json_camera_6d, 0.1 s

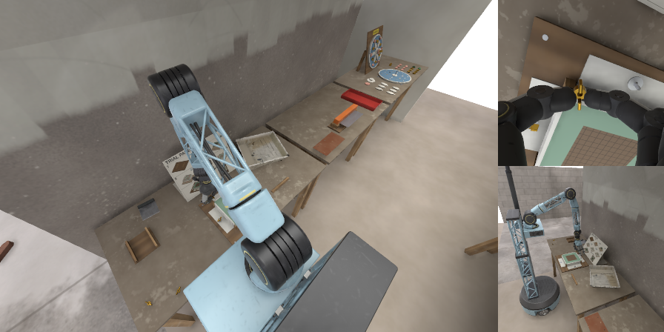R -221 186 1155, 1 63 78, 46 -70 55, 7, tips 0 -17 158, 30 101 174, 0 13 161, -30 104 173. Base. Head -43 50. Camera 1081, 0 -64 -77
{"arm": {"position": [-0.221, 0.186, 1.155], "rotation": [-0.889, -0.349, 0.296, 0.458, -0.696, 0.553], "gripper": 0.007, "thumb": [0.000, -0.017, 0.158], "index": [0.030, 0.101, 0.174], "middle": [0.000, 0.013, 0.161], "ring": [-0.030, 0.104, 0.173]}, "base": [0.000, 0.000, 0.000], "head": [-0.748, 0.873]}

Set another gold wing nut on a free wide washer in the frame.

{"arm": {"position": [-0.178, 0.152, 1.186], "rotation": [-0.836, -0.419, 0.355, 0.548, -0.656, 0.519], "gripper": 0.000, "thumb": [0.000, -0.013, 0.156], "index": [0.030, 0.101, 0.174], "middle": [0.000, 0.008, 0.157], "ring": [-0.030, 0.110, 0.168]}, "base": [0.000, 0.000, 0.000], "head": [-0.747, 0.872]}
